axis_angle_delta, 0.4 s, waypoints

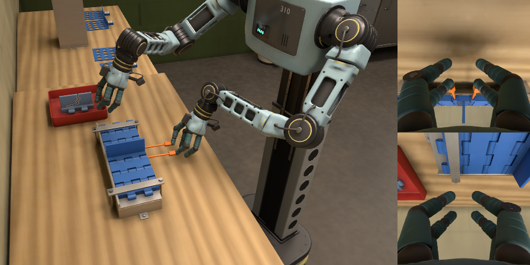R 590 -234 174, 46 -10 -88, 23 97 0, 24, tips 19 -20 131, 19 20 131, -19 20 131, -19 -20 131. L 414 -54 43, 48 -12 -87, 24 97 0, 35, tips 19 26 131, 19 -26 131, -19 -25 131, -19 25 131. Base. Camera 951 761 836, -48 -64 -60, -82 57 5

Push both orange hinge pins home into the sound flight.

right position: 0.0 0.0 0.0; rotation: -0.09 -0.15 -0.98 0.4; gripper: 2.5; thumb: 0.0 0.0 0.0; index: 0.0 0.0 0.0; middle: 0.0 0.0 0.0; ring: 0.0 0.0 0.0
left position: 5.3 -1.4 0.2; rotation: -0.32 -0.89 -0.31 1.0; gripper: 3.5; thumb: 0.0 0.0 0.0; index: 0.0 -0.1 0.0; middle: 0.0 -0.1 0.0; ring: 0.0 0.1 0.1
base: 0.0 0.0 0.0
